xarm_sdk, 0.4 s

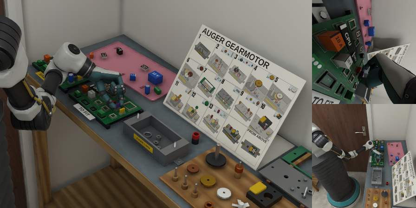R 440 -414 39, -54 -48 -70, 68 -73 -2, 7, tips 15 30 125, 15 60 126, 6 44 70, -10 41 62, -22 40 56. Base. Camera -955 -534 1039, 81 0 -58, 4 -100 6
arm.set_servo_cartesian([439.9, -413.6, 39.0, -178.4, 45.9, 44.0])
arm.set_gripper_position(63)
arm.move_thumb(15.2, 29.8, 124.7)
arm.move_index(15.4, 60.2, 126.0)
arm.move_middle(6.5, 43.5, 69.7)
arm.move_ring(-9.6, 41.2, 62.3)
arm.move_little(-21.6, 40.1, 56.5)
base.move(0.0, 0.0, 0.0)

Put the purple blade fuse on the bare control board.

arm.set_servo_cartesian([439.7, -413.2, 34.2, -178.2, 46.1, 44.1])
arm.set_gripper_position(0)
arm.move_thumb(15.3, 33.8, 123.8)
arm.move_index(16.5, 55.7, 124.9)
arm.move_middle(6.4, 43.3, 70.2)
arm.move_ring(-9.7, 41.3, 62.1)
arm.move_little(-20.6, 40.0, 56.7)
base.move(0.0, 0.1, 0.0)
